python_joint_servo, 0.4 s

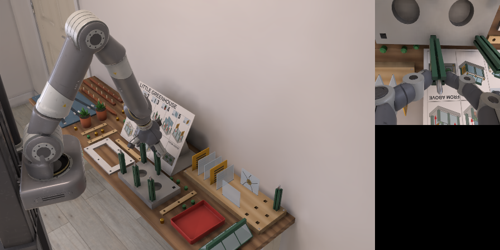R joints -1 25 22 137 -46 3 -50, 459 189 980, 24 21 -95, -41 91 10, 12, tips 0 -18 175, 30 97 176, 0 18 177, -30 96 176. Torso joints 875. Camera 222 -1130 2026, 23 79 -57, 96 -29 -2
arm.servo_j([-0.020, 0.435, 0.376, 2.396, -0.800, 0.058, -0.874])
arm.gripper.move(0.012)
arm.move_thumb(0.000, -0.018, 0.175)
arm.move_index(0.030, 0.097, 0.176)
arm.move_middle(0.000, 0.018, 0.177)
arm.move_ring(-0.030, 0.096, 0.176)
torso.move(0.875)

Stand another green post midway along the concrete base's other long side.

arm.servo_j([-0.085, 0.458, 0.302, 2.392, -0.797, 0.018, -0.853])
arm.gripper.move(0.000)
arm.move_thumb(0.000, 0.015, 0.156)
arm.move_index(0.030, 0.096, 0.176)
arm.move_middle(0.000, -0.033, 0.143)
